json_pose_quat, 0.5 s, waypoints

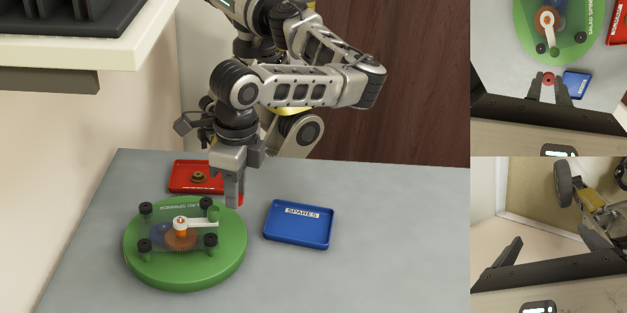R 42 -272 459, 0 0 -100, 0 100 0, 110. L 366 565 997, 0 0 -100, -74 -67 0, 24. Base. Camera 660 1136 1532, -37 -73 -58, -89 45 0
{"right": {"position": [0.042, -0.272, 0.459], "rotation": [0.000, 0.000, -1.000, -0.001], "gripper": 0.110}, "left": {"position": [0.366, 0.565, 0.997], "rotation": [0.001, -0.915, 0.403, 0.001], "gripper": 0.024}, "base": [0.000, 0.000, 0.000]}

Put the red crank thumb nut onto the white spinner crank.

{"left": {"position": [0.443, 0.515, 0.996], "rotation": [-0.002, -0.971, 0.239, -0.001], "gripper": 0.000}}
